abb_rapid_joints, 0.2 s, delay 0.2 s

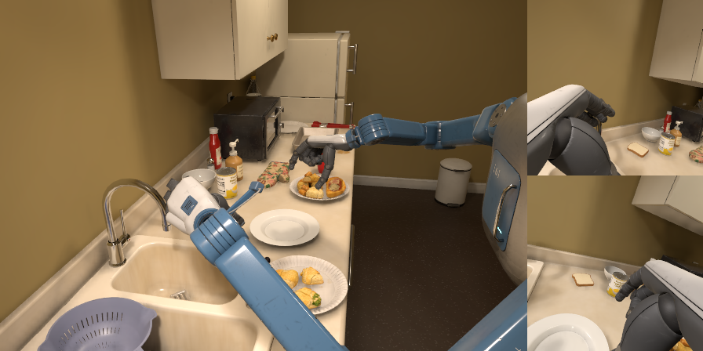R joints 21 67 -23 138 22 -81 86, 658 -365 206, 42 13 -90, 82 -48 31, 69, tips 22 4 176, 21 129 178, 9 62 105, -14 57 94, -30 55 85. L joints 42 28 -20 96 81 -53 16, 833 77 310, 3 -84 -55, -87 24 -42, 136, tips 21 15 175, 30 -148 177, 6 -149 178, -18 -150 173, -40 -147 146. Torso joints 460. Camera 506 887 759, 21 -89 -40, -97 -22 -3
T_ROB_R: MoveAbsJ [21.4,66.6,-22.9,138.4,22.2,-80.6,85.7], vmax, fine, tool0;
T_ROB_R: g_MoveTo 69.4;
T_ROB_R: Set_thumb [21.8,4.5,176.4];
T_ROB_R: Set_index [21.2,128.6,178.2];
T_ROB_R: Set_middle [8.5,61.8,105.5];
T_ROB_R: Set_ring [-14.1,56.9,94.0];
T_ROB_R: Set_little [-29.9,55.0,84.7];
T_ROB_L: MoveAbsJ [42.1,27.6,-20.4,95.6,80.8,-53.5,16.1], vmax, fine, tool0;
T_ROB_L: g_MoveTo 136.3;
T_ROB_L: Set_thumb [21.3,15.4,175.3];
T_ROB_L: Set_index [29.9,-148.4,177.0];
T_ROB_L: Set_middle [5.6,-149.0,177.9];
T_ROB_L: Set_ring [-17.8,-149.9,172.6];
T_ROB_L: Set_little [-39.9,-147.0,145.9];
Set_torso [460.5];

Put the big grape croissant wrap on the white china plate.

T_ROB_R: MoveAbsJ [31.8,60.1,-31.8,133.6,26.0,-79.5,66.6], vmax, fine, tool0;
T_ROB_R: g_MoveTo 69.5;
T_ROB_R: Set_thumb [21.8,4.3,176.8];
T_ROB_R: Set_index [21.6,128.2,177.6];
T_ROB_R: Set_middle [8.5,61.8,104.9];
T_ROB_R: Set_ring [-14.5,57.0,93.9];
T_ROB_R: Set_little [-30.1,54.7,84.8];
T_ROB_L: MoveAbsJ [42.1,27.6,-20.3,95.7,80.8,-53.4,16.1], vmax, fine, tool0;
